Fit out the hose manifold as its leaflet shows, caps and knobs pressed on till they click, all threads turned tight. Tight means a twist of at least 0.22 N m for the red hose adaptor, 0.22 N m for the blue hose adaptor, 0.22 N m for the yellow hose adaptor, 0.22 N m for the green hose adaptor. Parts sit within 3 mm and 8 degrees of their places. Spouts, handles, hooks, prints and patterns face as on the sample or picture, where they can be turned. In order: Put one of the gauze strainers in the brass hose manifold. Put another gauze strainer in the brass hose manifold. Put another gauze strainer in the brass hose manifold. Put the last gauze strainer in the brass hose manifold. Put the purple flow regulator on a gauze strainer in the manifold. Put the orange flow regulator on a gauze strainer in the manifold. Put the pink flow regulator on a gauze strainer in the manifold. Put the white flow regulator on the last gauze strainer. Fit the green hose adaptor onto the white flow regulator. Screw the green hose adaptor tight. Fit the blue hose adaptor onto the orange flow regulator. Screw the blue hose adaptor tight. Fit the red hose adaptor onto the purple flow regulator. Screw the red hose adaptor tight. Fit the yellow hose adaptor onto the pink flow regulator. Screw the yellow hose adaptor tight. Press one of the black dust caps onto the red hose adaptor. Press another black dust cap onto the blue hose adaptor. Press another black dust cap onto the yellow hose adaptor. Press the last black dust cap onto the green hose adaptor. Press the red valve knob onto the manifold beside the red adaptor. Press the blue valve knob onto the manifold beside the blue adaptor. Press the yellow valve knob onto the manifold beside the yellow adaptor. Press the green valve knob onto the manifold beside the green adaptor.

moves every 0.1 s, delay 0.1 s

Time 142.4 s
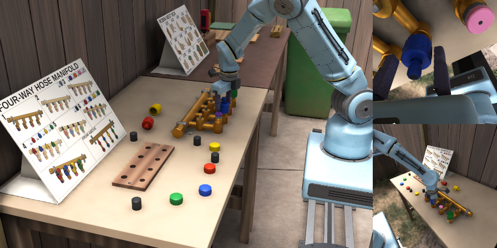C526 R534652597500600500565500576054e569548546

R475474499505473498500
R460484496506465497500
R450495493507463495500
R448499491507464495500
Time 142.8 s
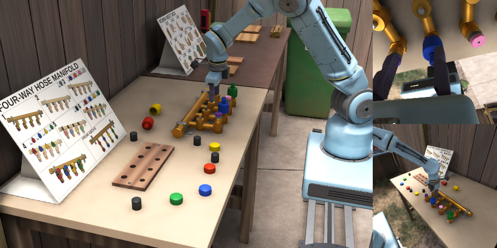C526 R524642597501600507532493595054e571547545

R447501489507465495500
R448503488506466494500
R448504487506467493500
R448504487506467492500
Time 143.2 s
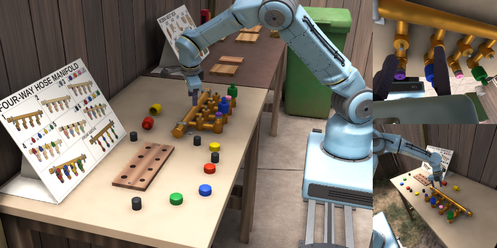C526 R498642591502598519472482594054e560556543

R448505485506467491500
R448506485506467490500
R450508485506466489500
R452509484506466489500
